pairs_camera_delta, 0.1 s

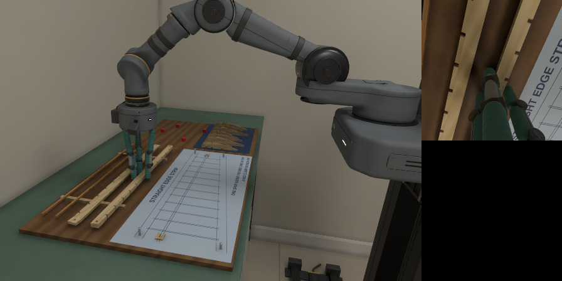R -201 92 870, -4 94 33, 67 -22 71, 28. Base. Camera 1224, 4 -94 -34

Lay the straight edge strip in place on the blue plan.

position x=+0 y=-3 z=-1 grip=-5
